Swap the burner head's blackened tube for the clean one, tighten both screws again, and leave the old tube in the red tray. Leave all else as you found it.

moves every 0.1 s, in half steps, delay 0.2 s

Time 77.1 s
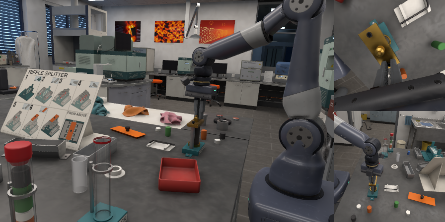C512 R533553470500600500413500549009e593456424

R502500501500378500500
R502500501500396500510
R502500501500478500500
R500500500502568501503
R500498500502612501500
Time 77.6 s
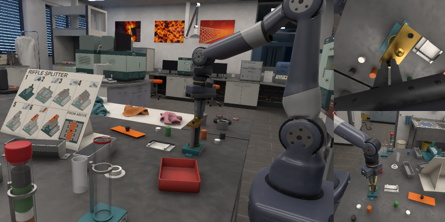C512 R533553470500600499415500447013e593456425

R500498500500620500500
R502500501500620500500
R502500501500622500500
R500498500500622500500
R500498500499620502500
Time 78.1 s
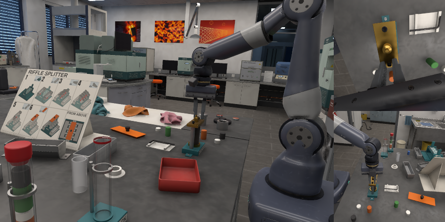C512 R533553470500600500405500532016e593456424

R500500500499620502500
R502500501500620500500
R502500501500620500500
R500500500500620500500
R500500500500622500500
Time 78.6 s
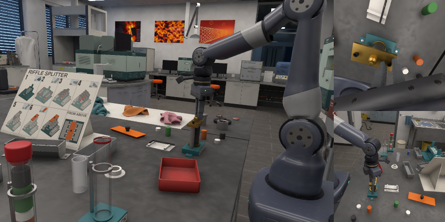C512 R533553470500600500499500600016e593456424

R502500501500618500500
R502498501499618502500
R502498501499620502500
R500500500500622500500
R500500500500620500500
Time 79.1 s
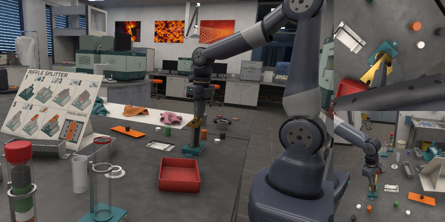C512 R533553470500600500584500555016e593456424

R500500500500622500500
R502500501500622500500
R502500501500620500500
R500498500499620502500
R500498500499622502500
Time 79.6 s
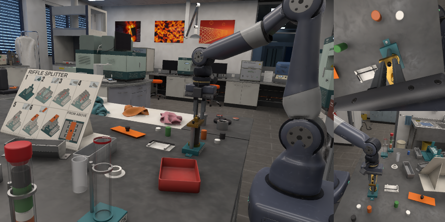C512 R533553470500600500579500439016e593456425

R502500501500604500484
R502500501500522500500
R500500500500432500500
R500500500500386500500
R500500500500378500500
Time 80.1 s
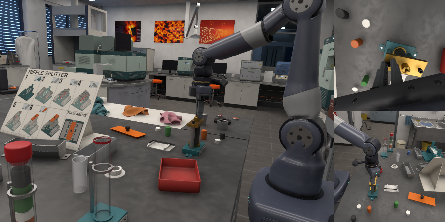C512 R533553470500600499519499402009e593456424

R500500500500380500500
R501500498500380500500
R501500498500378500500
R501500498500380500500
R502500499500380500500
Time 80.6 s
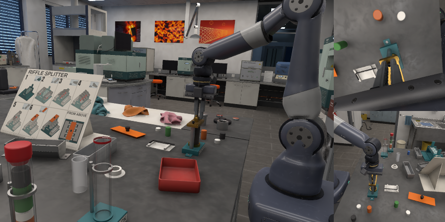C512 R533552470500600500596500472009e593456425

R502500499500380500500
R502500499500380500500
R502500499501378498500
R502500499501380498500
R502500499499380498500
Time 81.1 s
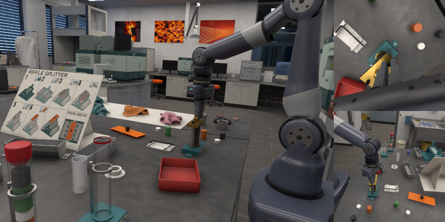C512 R533552470499600500567500574009e594456424

R502500499498380499500
R502500499500378500500
R502500501500380500500
R502500501501380498500
R502500501501380498500
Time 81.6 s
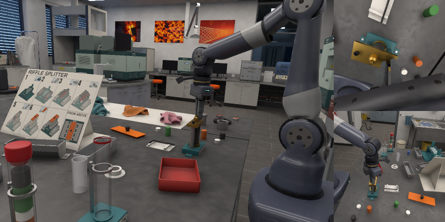C512 R533552470499600500462500593009e594456424

R502500501500380500500
R502500501500380500500
R502500501500378500500
R500500500500380500500
R500500500500388500500
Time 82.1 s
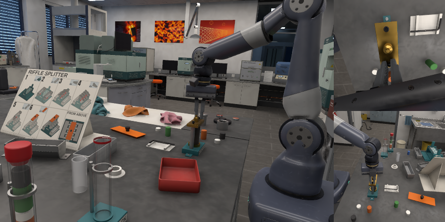C512 R533552470500600500400500506009e593456424

R500498500500430500500
R502496501500474500500
hold
R502496501
hold
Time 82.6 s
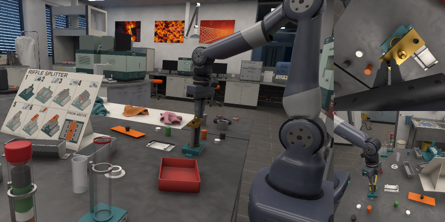C512 R533552470500600500424500436009e594456424

hold
R500500500
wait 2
R500502500
R500504500500500500510
R502504501500500500507
hold
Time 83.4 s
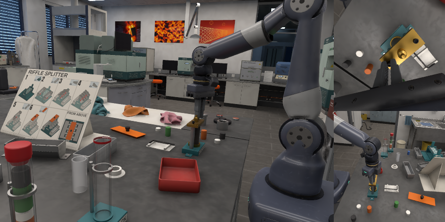C512 R533552470500600500423500436009e594456424

hold
R500496500
R500480500
R499466498503500503524
R496458493513506512500
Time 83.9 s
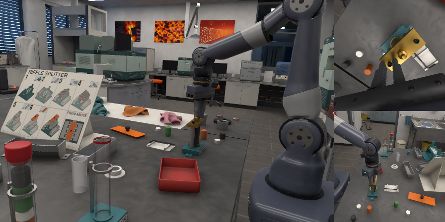C512 R533552470500600500423500436016e593456424

R491460487524512519500
R488472482531514523500
R486484482535516524500
R488494482537518523500
R490502485535516522500
